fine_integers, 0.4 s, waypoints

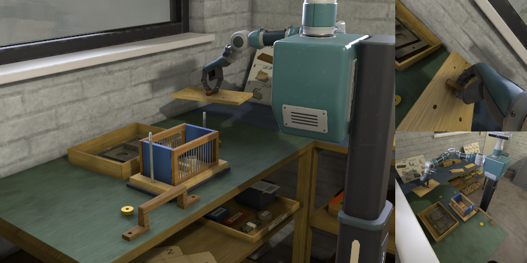R 604 -464 1025, 5 -1 -100, 99 11 5, 11, tips 15 33 124, 24 59 126, 6 59 125, -10 42 56, -22 41 51. Base. Camera -316 1100 1486, 50 -80 -33, -85 -53 -1
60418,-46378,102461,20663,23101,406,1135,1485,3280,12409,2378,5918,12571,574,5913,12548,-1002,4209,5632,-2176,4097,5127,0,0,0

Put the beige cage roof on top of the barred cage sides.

58477,-31093,104839,14302,27626,637,0,1699,5222,11719,2150,4874,12166,537,4969,12131,-1014,4228,5616,-2101,4016,5194,2,1,-2
